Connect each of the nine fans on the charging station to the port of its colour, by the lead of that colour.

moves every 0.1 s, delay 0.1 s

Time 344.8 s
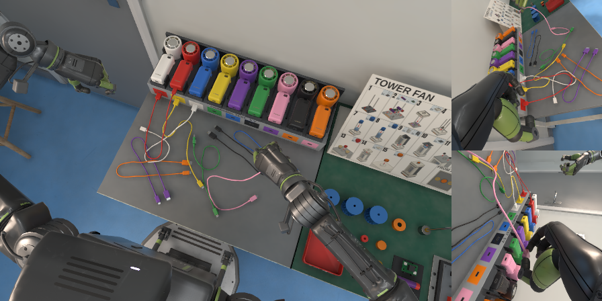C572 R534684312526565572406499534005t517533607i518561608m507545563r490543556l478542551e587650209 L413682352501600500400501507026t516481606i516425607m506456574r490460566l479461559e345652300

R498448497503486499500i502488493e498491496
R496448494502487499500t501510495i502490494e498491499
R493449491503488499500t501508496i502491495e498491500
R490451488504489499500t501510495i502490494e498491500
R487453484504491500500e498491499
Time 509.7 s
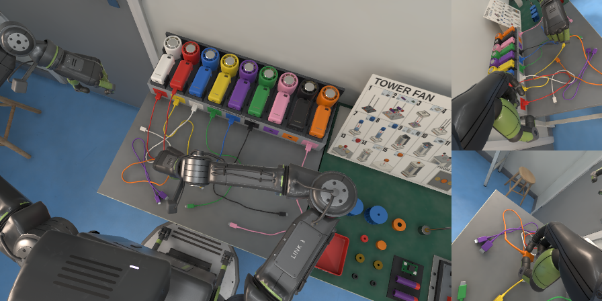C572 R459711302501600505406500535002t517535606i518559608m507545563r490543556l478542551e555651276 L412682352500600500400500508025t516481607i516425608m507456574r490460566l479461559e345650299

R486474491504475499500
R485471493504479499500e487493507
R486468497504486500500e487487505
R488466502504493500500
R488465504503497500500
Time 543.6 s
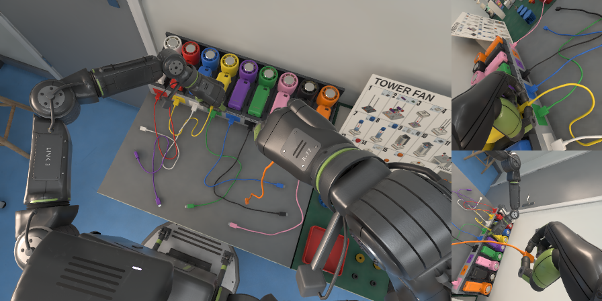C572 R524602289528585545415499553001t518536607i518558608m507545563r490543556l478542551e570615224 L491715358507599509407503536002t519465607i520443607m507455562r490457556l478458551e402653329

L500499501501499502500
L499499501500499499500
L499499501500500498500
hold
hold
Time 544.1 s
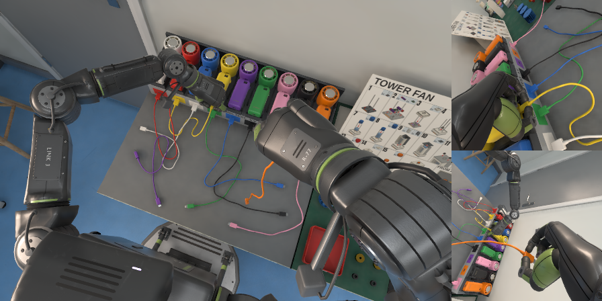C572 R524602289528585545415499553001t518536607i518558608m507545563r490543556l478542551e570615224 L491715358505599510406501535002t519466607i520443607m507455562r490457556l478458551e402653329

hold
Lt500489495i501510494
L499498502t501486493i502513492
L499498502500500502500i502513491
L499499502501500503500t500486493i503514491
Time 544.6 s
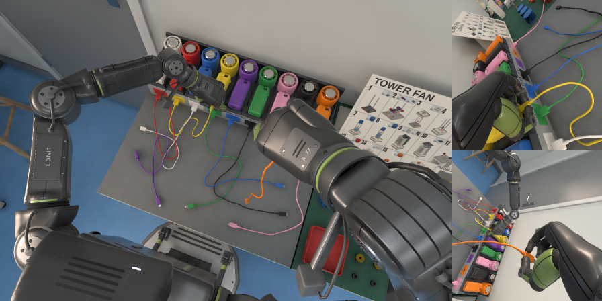C572 R524602289528585545415499553001t518536607i518558608m507545563r490543556l478542551e570615225 L491715358505599510407501536001t520465607i518442607m507455562r490457556l478458551e403653329

L498499502500500499500
L498498501498500494500
L498499501499500496500e496501500
L499499501501499501500e504494500
L500498501501499503500
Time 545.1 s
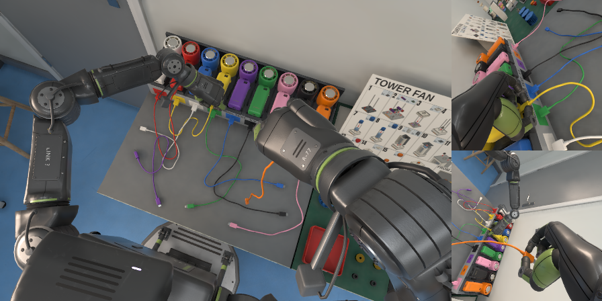C572 R524602289528585545415499553001t518536607i518558608m507545563r490543556l478542551e570615224 L490715358507599509407504536001t520465607i519442607m507455562r490457556l478458551e402652329

hold
hold
hold
L499499501500501500500t500484491i503516488
Lt501477485i505522483m500500501
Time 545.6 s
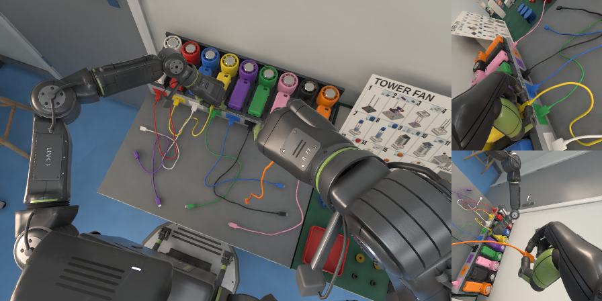C572 R524602289528585545415499553001t518536607i518558608m507545563r490543556l478542551e570615224 L491715358505599510406502535001t520465607i519442607m507455562r490457556l478458551e403652329

L499499502500501500500i505522482
L499499503501502499500t501477485
L499499504501502499500
L499498505500502500500
L499498507500503500500
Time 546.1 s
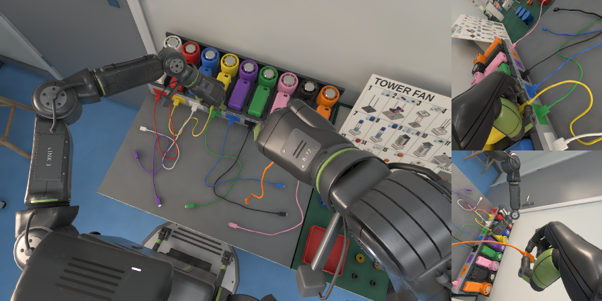C572 R524601288528585545415499553001t518536607i518558608m507545563r490543556l478542551e570615224 L491715358506599509408502539000t520464606i519442607m507455563r490457556l478458551e404653329

L500499508500503500500
L499500508501502500500
L499500508501502500500
L499500509500502500500
L499500509t498478486i506523481m500500499
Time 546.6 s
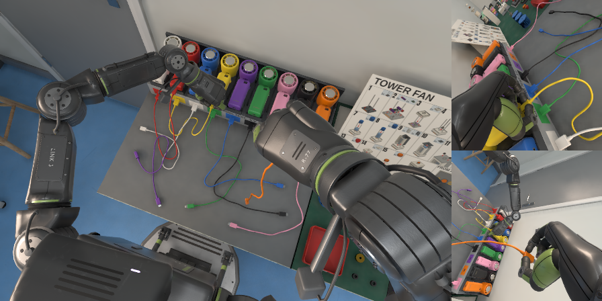C572 R524601288528585545415499553001t518536607i518558608m507545563r490543556l478542551e570615224 L491715359506599509410502544000t522463606i518442607m507455563r490457556l478458551e406655329

L499500509501500500500
L499501509501500500500
Lt499477484i505522484
hold
hold
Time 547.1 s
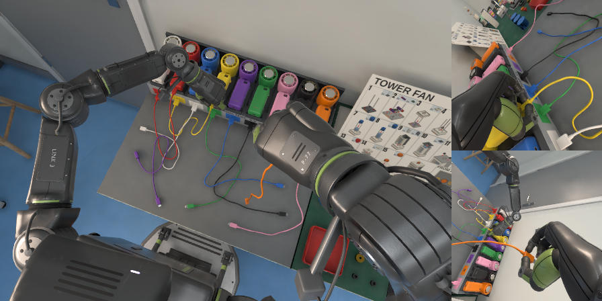C572 R523601288528585545415499553001t518536607i518558608m507545563r490543556l478542551e570615224 L491715359507599509411502546000t523463605i518442607m507455562r490457556l478458551e407655329

L499500508500500500500t499476482i506524482
L499500508500502500500
L500500508501503500500t499476482
L500500509501504500500
L500501509500504500500
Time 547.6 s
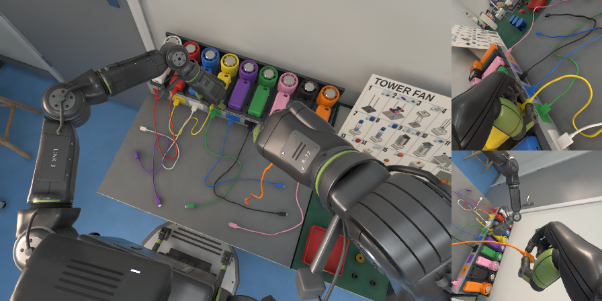C572 R524601288528585545415499553001t518536607i518558608m507545563r490543556l478542551e570615224 L491715360507599509413502550000t524462605i518442608m507455562r490457556l478458551e408656329

L500501509500504500500
hold
L499500510501501500500
Lt496478485i506525480
L500500509
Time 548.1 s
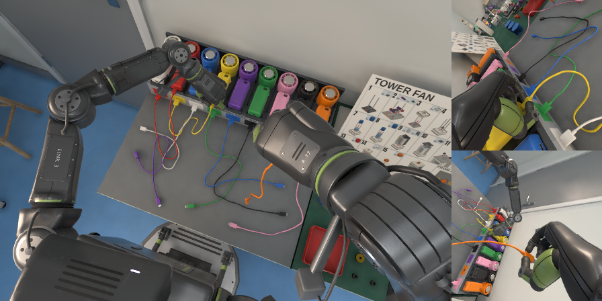C572 R524601288528585545415499553001t518536607i518558608m507545563r490543556l478542551e570615224 L491715360508599508417502555000t526459603i518441608m507455562r490457556l478458551e410658329

hold
hold
hold
L499500505500494500500t496481487i506525482
L499499502500489500500t495482488i505524483
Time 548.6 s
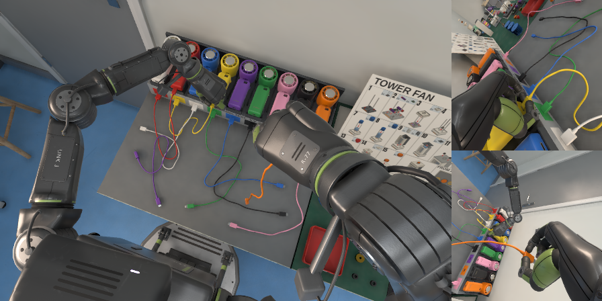C572 R523601288528585545415499553001t518536607i518558608m507545563r490543556l478542551e570615224 L491715361508599509416502554000t526459603i518441608m507455562r490457556l478458551e409657329

L499499501500488500500t495483489i505523484
L498500501500488500500t495483489i505522485e493490500
hold
L498499502500497500500t496484489
hold
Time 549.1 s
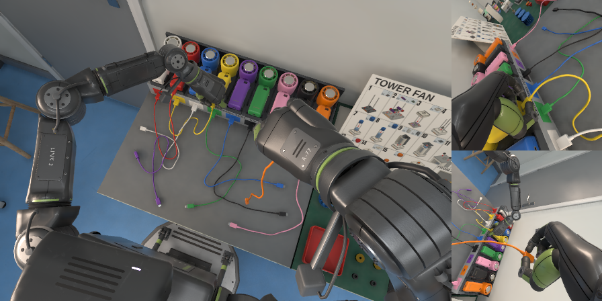C572 R524602288528585545415499553001t518536607i518558608m507545563r490543556l478542551e570615225 L491715360506599509408502540000t525460604i518441609m507455562r490457556l478458551e405654329

hold
L498500502500500500500i505521485
L498499502500501500500t496487492i504518489
L498499502500502501500t495490494i503515491
L498500502501502501500t495491495i503514492
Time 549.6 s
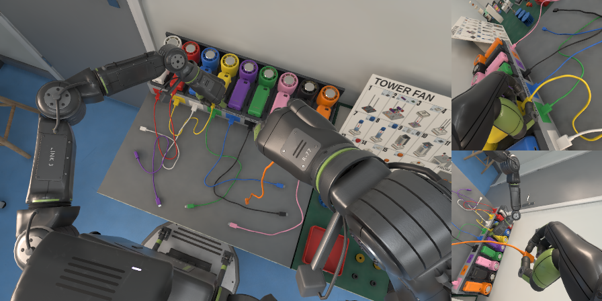C572 R524602289528585545415499553001t518536607i518558608m507545563r490543556l478542551e570615225 L491715360506599509409502541000t524461604i518441609m507455562r490457556l478458551e406654329

L498500502501501500500t495492496i502512493
Lt496493496i502511494
Li502510494
Lt497494497i502510495
Li501509495
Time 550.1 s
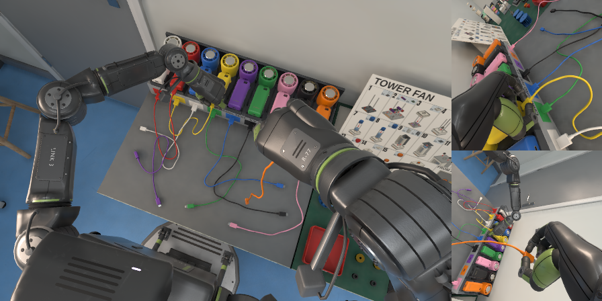C572 R524602289528585545415499553001t518536607i518558608m507545563r490543556l478542551e570615225 L491715360506599510409502542000t523462605i518441608m507455562r490457556l478458551e405654329

Lt497495497i502508496
L499499501i501507496
L499499501502500499500t497495498i501507497
L499499501507499498500t497495498i501506497
L498498501512498497500
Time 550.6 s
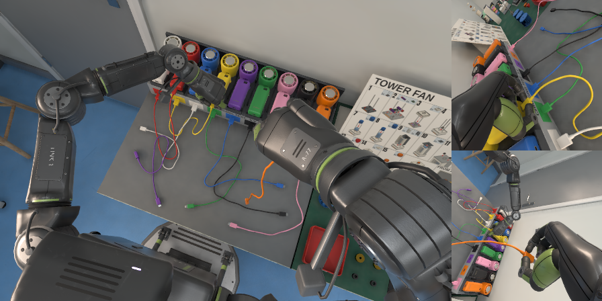C572 R524602289528585545415499553001t518536607i518558608m507545563r490543556l478542551e570615225 L491715360508599514409501542000t523463605i518441608m507455562r490457556l478458551e404653329

L498498500514498496500
L498498500514499495500t498495498
L498498501514499495500i501505498
L499498501513499496500e491487496
L499497501508499497500
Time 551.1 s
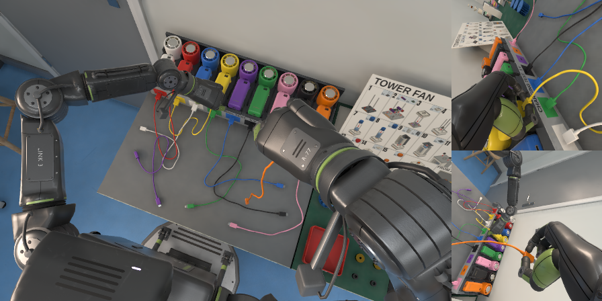C572 R524602289528585545415499553001t518536607i518558608m507545563r490543556l478542551e570615225 L491715361514592536408498540001t522463606i518441608m507455562r490457556l478458551e397649328

hold
hold
L499499501
L499499500
L499498500505500498500t498495497
L499498500510500496500
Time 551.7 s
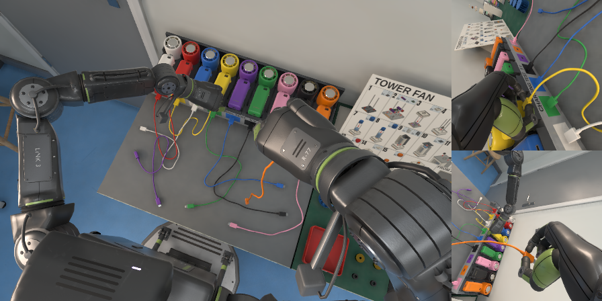C572 R524602289528585545415499553001t518536607i518558608m507545563r490543556l478542551e570615225 L491715361516589543408498539001t522463606i518441608m507455562r490457556l478458551e395646327

L499498500512501495500
L499498500512501495500
L499497500511501495500
L502498499509501495500e519466490
L501498498508501496500
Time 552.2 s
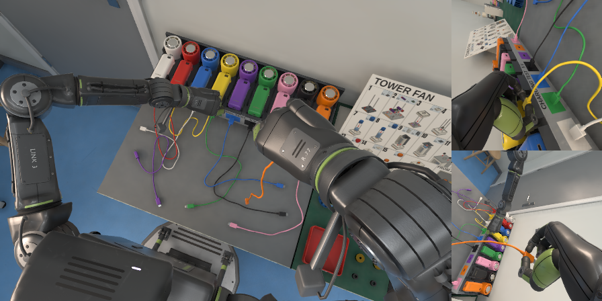C572 R523601289528585545415499553001t518536607i518558608m507545563r490543556l478542551e570615225 L491714361525577559409499541001t522464606i518441608m507455562r490457556l478458551e398635323

L499496499507501497500e519474490
L499497500505500497500e503494497
L498499500505500498500e499500500
L498499500505500498500
L499498500504500498500e501499500
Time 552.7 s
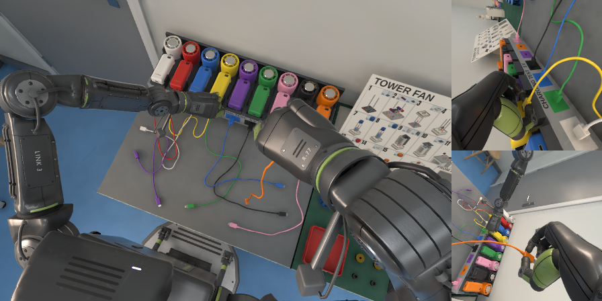C572 R524601289528585545415499553001t518536607i518558608m507545563r490543556l478542551e570615225 L491714361529569566409499541001t522464606i518441608m507455562r490457556l478458551e402629321

hold
hold
hold
hold
Lt498497498i501504498
Li500504499m500501501
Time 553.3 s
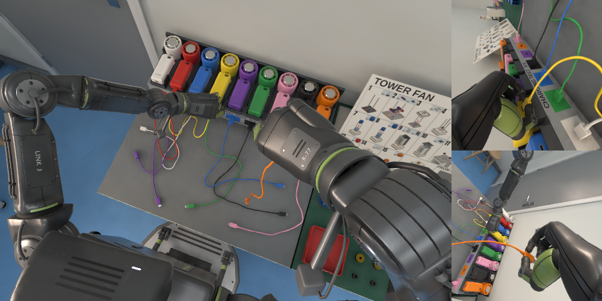C572 R524602289528585545415499553001t518536607i518558608m507545563r490543556l478542551e570615224 L491713361529568567409499541001t522464606i518441608m507455562r490457556l478458551e402629321

Lt497498499i500503499m500501502r500501501l500500501
Lr500501502
Lm500500502l501501502
L499499501m500500502r500500502
Lt498498499m500500502
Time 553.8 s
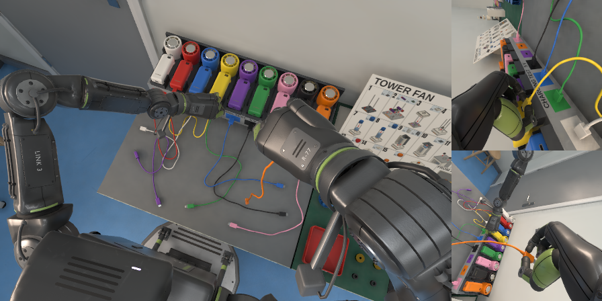C572 R524602289528585545415499553001t518536607i518558608m507545563r490543556l478542551e570615224 L491714361529568567409499541001t521465606i518441608m507456566r490458559l479459553e402629321

Lr500501501l500500501
Lm500500501
Lm500500501
Lr500500501
Lt499497499
Lt499496498r500499500
L499499500499500501500m500500499r500499498l500500499
L500499500495500503500i500504499m500500498
L500499500490499505500
L500498500487499505500
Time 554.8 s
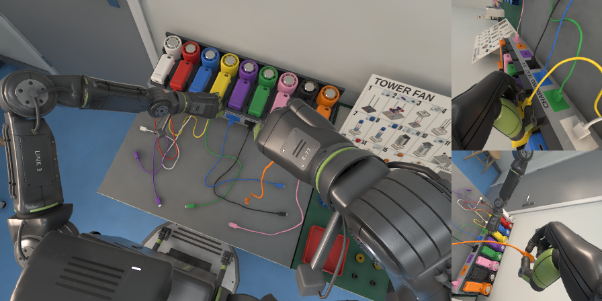C572 R524602289528585545415499553001t518536607i518558608m507545563r490543556l478542551e570615224 L491714361527572564409498541001t520465606i518441608m507456566r490458558l478459553e401630322

L499499501486499505500m500500499r500500499l501500499
L499499501487499506500e493520507
L499499501487499506500
L499499501486499506500
L499498501487499505500e502519507
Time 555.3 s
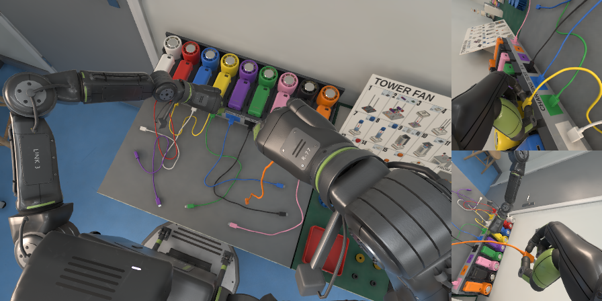C572 R524602289528585545415499553001t518536607i518558608m507545563r490543556l478542551e570615225 L491715361517588544408498539001t520465606i518441609m507456564r490458557l479459552e399640325

L499499501492500503500
hold
hold
L499498500
hold
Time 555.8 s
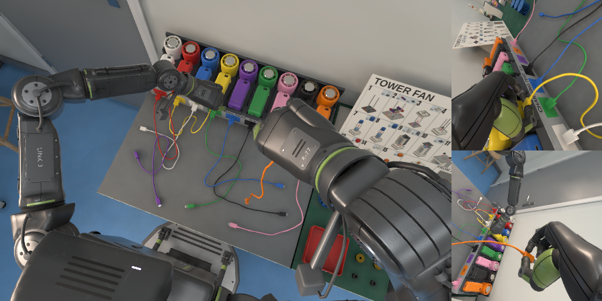C572 R524602289528585545415499553001t518536607i518558608m507545563r490543556l478542551e570615224 L491715360514593535408499540001t520465606i518441609m507456564r490458557l479459552e399643326

Lt500495498i501504498
L499499501m500499499r499499499l500499499
L499499502502499500500e498504501
L499499501507499498500e494502500
L499499501511500495500
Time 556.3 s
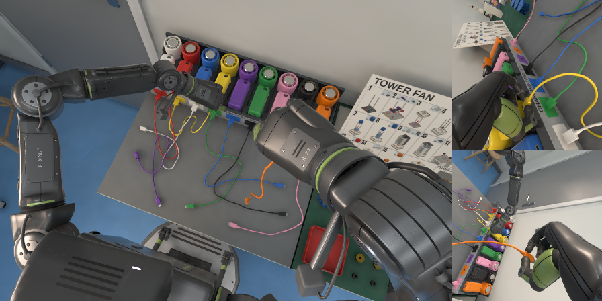C572 R524601289528585545415499553001t518536607i518558608m507545563r490543556l478542551e570615224 L491715361514592537408498539001t521464606i518441609m507455564r490457557l478458551e397644326

L499499501513501494500
L499499501514500495500
L500498500513500495500
L500498500511500495500
L499498500507500497500
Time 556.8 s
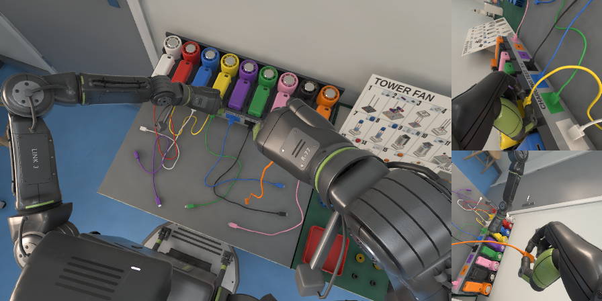C572 R524602289528585545415499553001t518536607i518558608m507545563r490543556l478542551e570615225 L491714361523579557408498539001t521464606i518441609m507455564r490457557l478458551e399634323

Rt500511494i503488492
hold
hold
hold
hold
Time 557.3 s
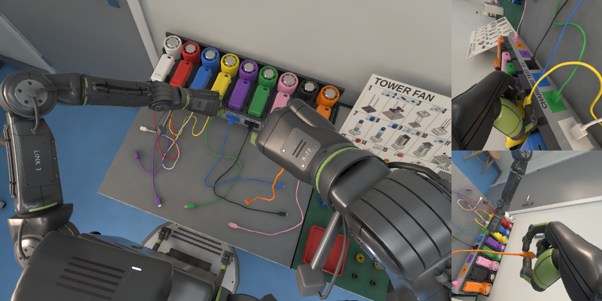C572 R524602289528585545415499553000t514537606i526556607m507545563r490543556l478542551e570615225 L491714361524576560408498539001t521464606i518441609m507455564r490457557l478458551e401631322

Rt505510496i495490494
L500499500499500500500t498497498
L500499500496500501500t498498499i500504498m500501501l500500501
L499499500493500503500r500501501l500501501e484526509
L498499501492500503500m500501502r500501502l501501502
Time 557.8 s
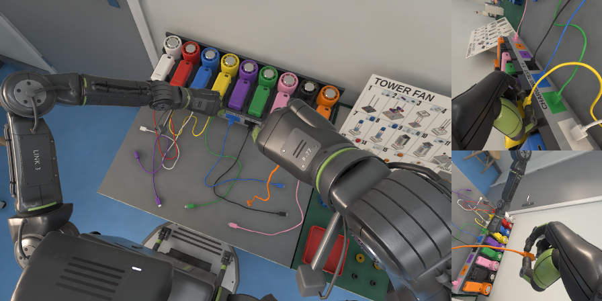C572 R524602289528585545415499553000t516536607i521558608m507545563r490543556l478542551e570615224 L491714361523579557408498539001t521464606i518441608m507455564r490457557l478458552e397637324

Rt504511494i500488492 L499498500492500503500i500503499
L499498500495500502500m500500502
Lr500500501l500500501
Lt499498499
Lm500500501
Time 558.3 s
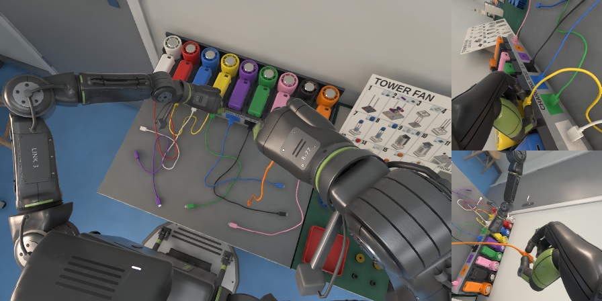C572 R524602289528585545415499553001t520536607i518558608m507545563r490543556l478542551e570615224 L491714361520585550408498539001t520465606i518441609m507456566r490458559l478459554e395642325

hold
Lr500501501
Lt500494497i501505497m500500501l501501501
Lt502485491i503513492
L499499501t503476484i505521486m500500499r500500499l501500500
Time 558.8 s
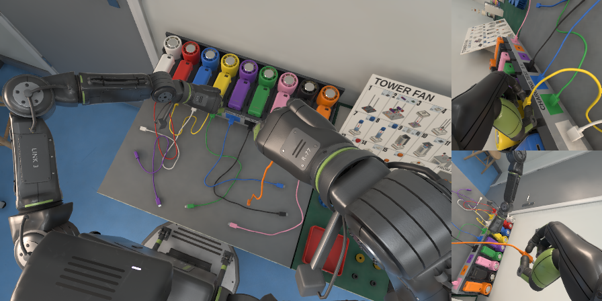C572 R524602289528585545415499553001t520536606i518558608m507545563r490543556l478542551e570615224 L491714361520585550408498539001t520464606i518441608m507456568r490459560l478460554e395642325

L499499501t502475483i504523484m500500497r500499498l500499498
Rt499511495 L499499501500501500500t502478486i503522485r500499497
L499498503t502478484i506525482m500500497l500499498
L499499504t501477483i506526481m500499498r500499498l500499498
L499500504500501500500t500478484r500499498
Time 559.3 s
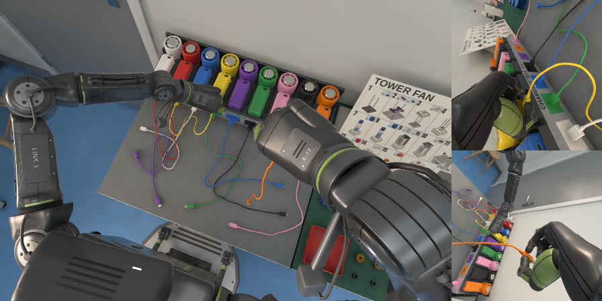C572 R524602288528585545415499553001t520536607i518558608m507545563r490543556l478542551e570615224 L491714362520585549408498540000t524460603i518440608m507456564r490458558l478459552e395644326

L499500505t500479486
L498499506
L498499505t498482488i507527479
L498499505500500500500
L498499506
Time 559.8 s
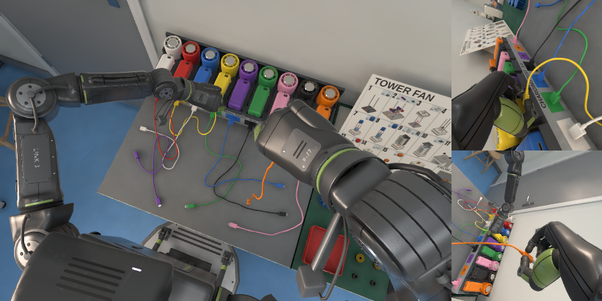C572 R524601288528585545415499553000t520536607i518558608m507545563r490543556l478542551e570615224 L491715363521585549409498542000t526456601i518439610m507455563r490457556l478458551e395646327

Lt497483490m500500499
L498499506
hold
hold
L499499502t497485492i507526480
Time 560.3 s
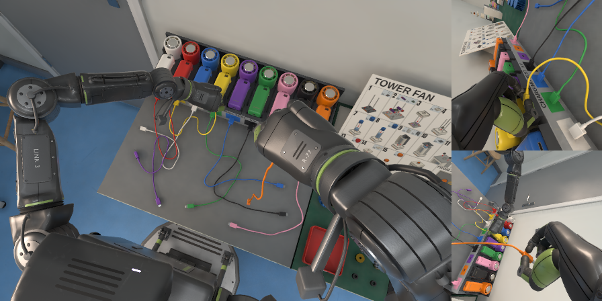C572 R524601288528585545415499553000t520536607i518558608m507545563r490543556l478542551e570615224 L491715363521585549409498542000t526456601i518439610m507455562r490457556l478458551e395646327

L499499499t496489495i505523483
L498499497t496493498i505519487
L497499496t495494498i504517488
L496499492t496495499i504516490e498494498
L495499487i503514491e497491497
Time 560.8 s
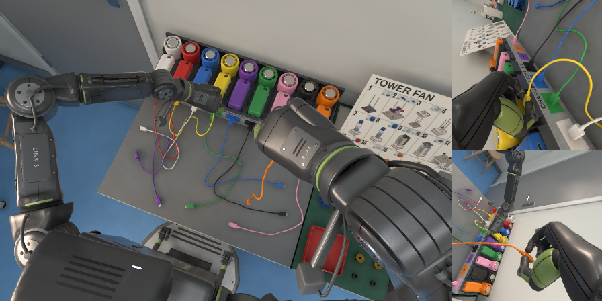C572 R524602289528585545415499553000t520536607i518558608m507545563r490543556l478542551e570615225 L491715361521585549409498541000t524461604i518440609m507455562r490457556l478458551e394644326

Rt498510495i503487491 L494499485t498493497i503513492e497489496
L494500486i502511493e497488496
L496499491e499493498
Lt499493496e500498499
L499500498i502510494
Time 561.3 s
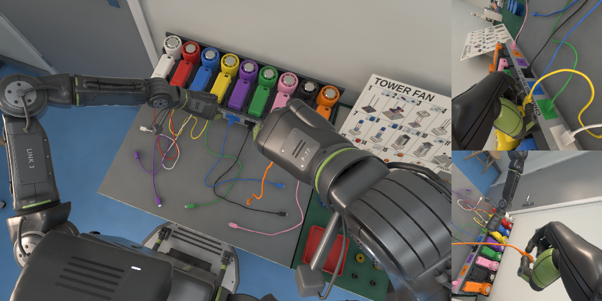C572 R524602289528585545415499553001t519536607i518558608m507545563r490543556l478542551e570615224 L489715356521585549409498541000t523462605i518441609m507455562r490457556l478458551e393639324

hold
hold
hold
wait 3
L497503490500503500500
L495507479499506500500
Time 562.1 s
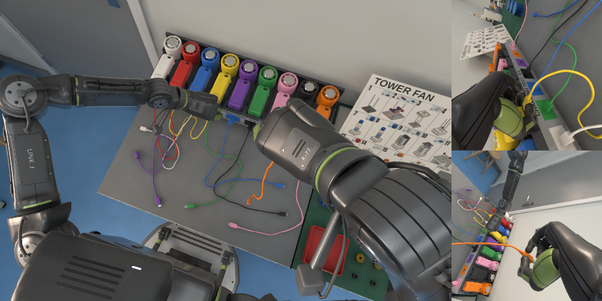C572 R524602289528585545415499553001t519536607i518558608m507545563r490543556l478542551e570615224 L489715355521585549409498542000t523463605i518441609m507455562r490457556l478458551e392639324

L493511471498508500500i502509495
L491513466498511500500e488512501
L491515465497514500500e486522503
L493516467497517501500
L494517470497521501500
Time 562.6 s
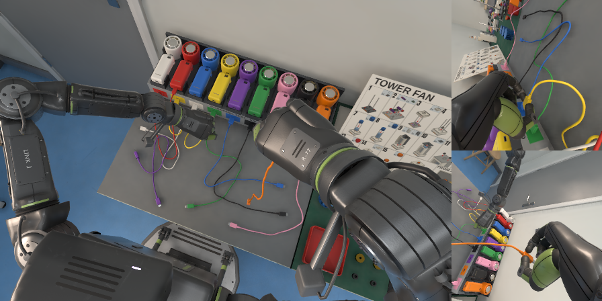C572 R524601289528585545415499553001t519536607i518558608m507545563r490543556l478542551e570615224 L486721340529586542418500557000t523463605i518441609m507455562r490457556l478458551e387645325

L495517474496525501500
L495517477496527501500e500536503
L496516478497527501500e508526504
Rt497510495i503487490 L498515481497523501500e511522503
L499516486498517500500e513517503
